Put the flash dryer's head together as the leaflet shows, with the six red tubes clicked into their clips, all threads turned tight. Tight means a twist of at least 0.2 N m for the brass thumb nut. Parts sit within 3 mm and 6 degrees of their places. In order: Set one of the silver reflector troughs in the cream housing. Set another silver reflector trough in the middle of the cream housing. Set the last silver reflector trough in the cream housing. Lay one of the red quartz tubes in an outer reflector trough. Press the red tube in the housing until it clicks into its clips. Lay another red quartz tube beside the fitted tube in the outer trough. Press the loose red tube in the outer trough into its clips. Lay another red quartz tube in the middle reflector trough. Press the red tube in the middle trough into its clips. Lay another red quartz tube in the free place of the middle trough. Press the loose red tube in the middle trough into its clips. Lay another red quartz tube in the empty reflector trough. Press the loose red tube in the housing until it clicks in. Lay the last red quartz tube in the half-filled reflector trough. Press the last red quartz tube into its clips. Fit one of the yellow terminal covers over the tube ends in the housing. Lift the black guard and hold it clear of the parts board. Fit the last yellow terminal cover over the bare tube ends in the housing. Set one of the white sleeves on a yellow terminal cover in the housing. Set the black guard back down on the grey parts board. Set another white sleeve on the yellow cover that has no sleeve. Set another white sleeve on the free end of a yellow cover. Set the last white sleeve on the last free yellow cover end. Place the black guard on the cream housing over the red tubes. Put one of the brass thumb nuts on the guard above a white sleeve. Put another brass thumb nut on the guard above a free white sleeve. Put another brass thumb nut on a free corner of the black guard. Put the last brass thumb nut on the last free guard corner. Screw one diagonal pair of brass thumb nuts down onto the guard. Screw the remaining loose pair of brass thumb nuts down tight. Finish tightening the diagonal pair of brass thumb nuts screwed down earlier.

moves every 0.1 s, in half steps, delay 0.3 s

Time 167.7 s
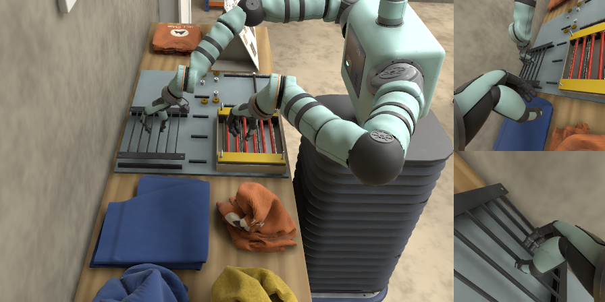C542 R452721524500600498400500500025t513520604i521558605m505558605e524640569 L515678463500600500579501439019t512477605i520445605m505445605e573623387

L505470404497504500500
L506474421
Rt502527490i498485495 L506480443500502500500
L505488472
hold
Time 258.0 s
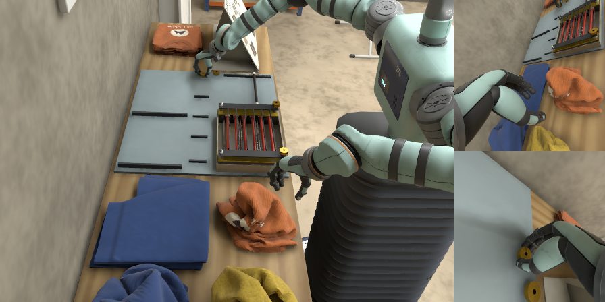C542 R486728622500600500413500550019t513524604i520555605m506555605e565639605 L537671412500600500576500435035t513485605i520438606m505437606e618612364

Ri499492498
hold
hold
R505468491t501515495
R508444477t500512496i498494498m501493497e509452508
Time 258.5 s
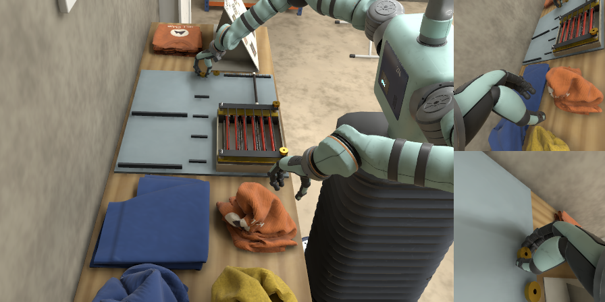C542 R486728622500600500413500550018t513524604i520554605m505555605e565639605 L537671412500600500576500435035t513485605i520438606m505437606e618612364

R515448446t500513496
R524462416t501515496i498493498m500492497
R526470404t501517495i499492498
R528474403t502518494m499491496
R526474401e492474488
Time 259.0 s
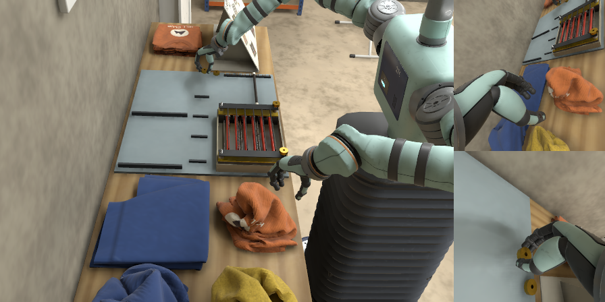C542 R488720614500600500413500550018t512523604i520554605m506554605e567631607 L537671412500600500576500435035t513485605i520438606m505437606e618612364

R525474403
R526474404
R528474403
R526474404e475482468
R525474406e472480463
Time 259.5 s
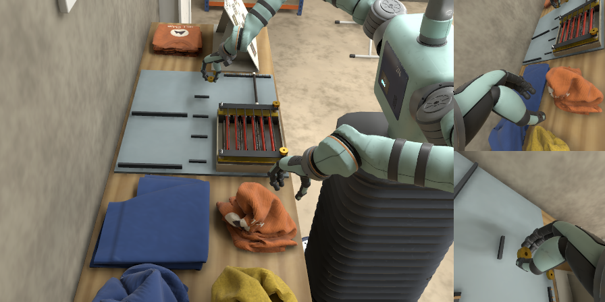C542 R495713587499600500414499550017t513524604i520554605m505554605e567623605 L537671412500600500576500435035t513485605i520438606m505437606e618612364

R525474406e469482457
R524476410
R517496434
R513516463t500516495i498491497
R507514484
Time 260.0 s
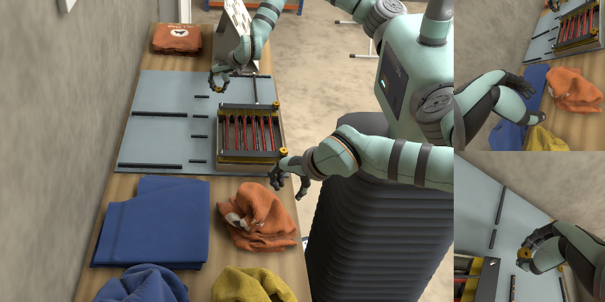C542 R501706561499600500413500550017t513524604i520554605m505554605e561618597 L537671412500600500576500435035t513485605i520438606m505437606e618612364

hold
hold
Rt500511497i499494498m501494498
hold
hold
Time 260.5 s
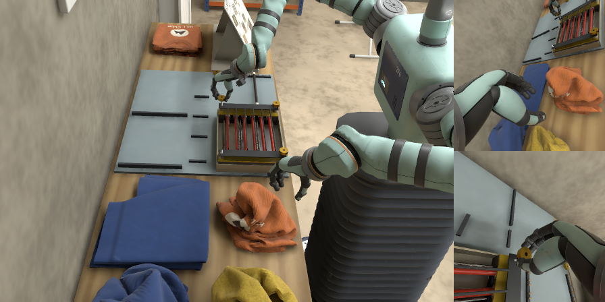C542 R503709553500600500413500550018t513524604i520554605m505554605e557619591 L537671412500600500576500435035t513485605i520438606m505437606e618612364

R502498504
hold
Rt501513496
hold
Rt501514496
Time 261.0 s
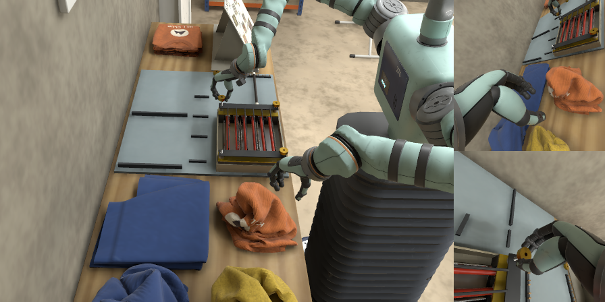C542 R503709554500600500413500550019t512523604i520554605m506555605e557619591 L537671412500600501576500435035t513485605i520438606m505437606e618612364

hold
R501500501501500501500t501515496i499493498m500493497
R503504500
R503504500503500500500
R503504500t501516495m499492497
hold
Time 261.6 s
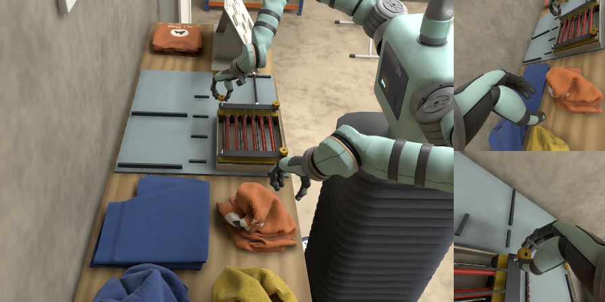C542 R503709554500600500413500550018t512523604i520554605m506555605e557619591 L537671412500600501576500435035t513485605i520438606m505437606e618612364

R503502503t502516495i498492498
R503502503
R501502501t502517495
R501504501
R501506501
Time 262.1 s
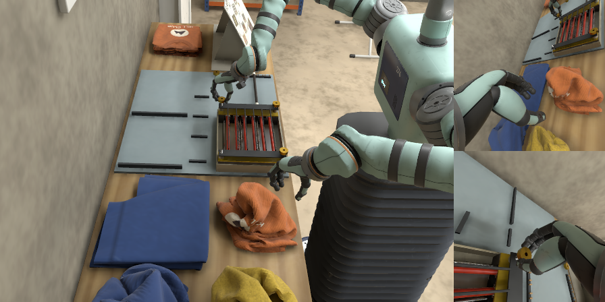C542 R503711554500600502413499550018t512524604i520554605m505555605e556620590 L537671412500600501576500435035t513485605i520438606m505437606e618612364

R501504501
hold
hold
Rt501513497i499493498m500493498
Rt500504499i500498499m500498499
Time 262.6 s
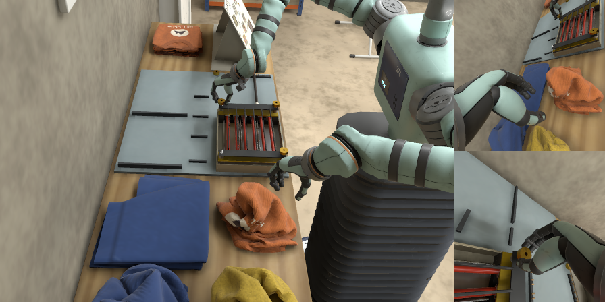C542 R503712554500600501413499550018t512524604i519554605m505555605e555621590 L537671412500600501576500435035t513485605i520438606m505437606e618612364

Rt500499500i500501500m500501500
Rt500499500i500502500
Rt500499500i500502500m500502500
Rt500498500i500503500m500503500
Rt500496500i500505500m500505500
Rt500496500
hold
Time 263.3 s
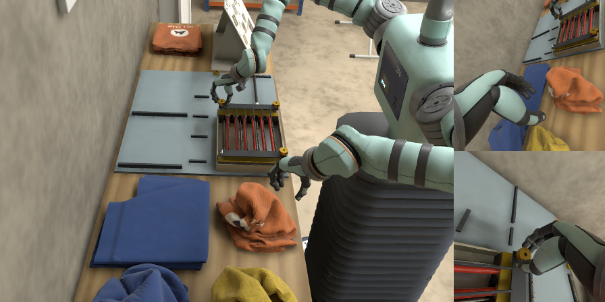C542 R503713554500600502413499550023t512521605i520556605m505556605e555621590 L537671412500600501576500435035t513485605i520438606m505437606e618612364

hold
hold
hold
R502474513i500501500m500501500
R501456528500502500500
R501472558499506501500
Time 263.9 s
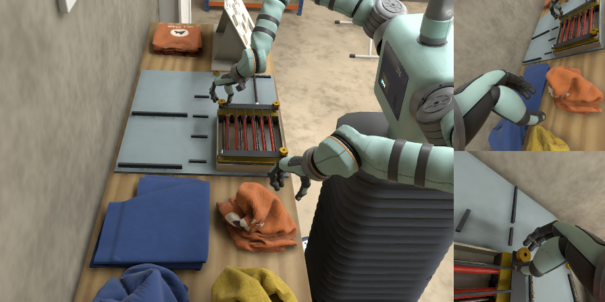C542 R503712554500600502413499550032t512517605i520561605m505561605e555621590 L537671412500600501576500435035t513485605i520438606m505437606e618612364

R500500588499510501500e531500543
R499514600500510500500e530506541
R498516602500510500500e531510540
R498516602500510500500e531510537
R499514600500510500500
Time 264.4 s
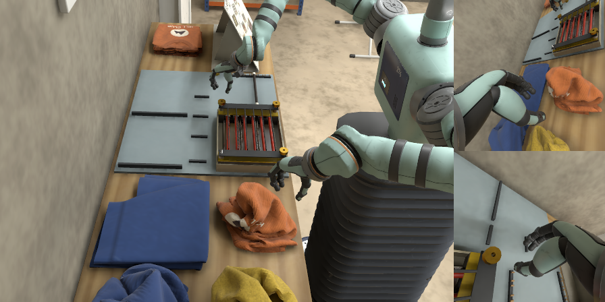C542 R503708568499600501416499555033t512517605i520562605m505562605e562618598 L537671412500600501576500435035t513485605i520438606m505437606e618612364

R499512600500510500500
R499514600500510500500
R499514600500510500500
R498514602500512500500
R498514599500512500500
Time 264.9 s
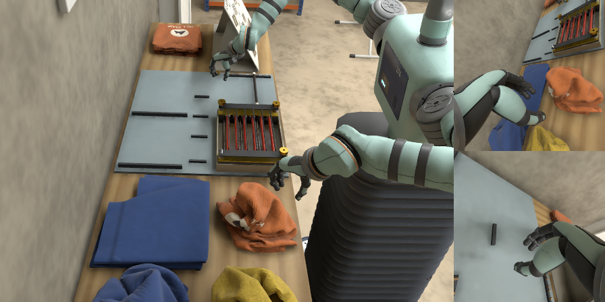C542 R502714599500600500422500563033t512517605i520562605m505562605e572622610 L537671412500600501576500435035t513485605i520438606m505437606e618612364

R499514595500510500500
R499510578501508501500
R501506555
R501500528501502501500
hold
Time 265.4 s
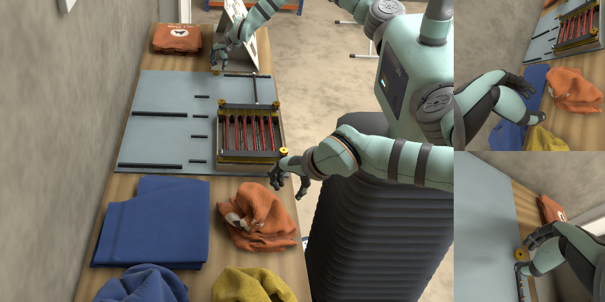C542 R501718623501600500428501570033t512517605i520562605m505562605e575626613 L537671412500600500576500435035t513485605i520438606m505437606e618612364

hold
hold
hold
hold
R501498499
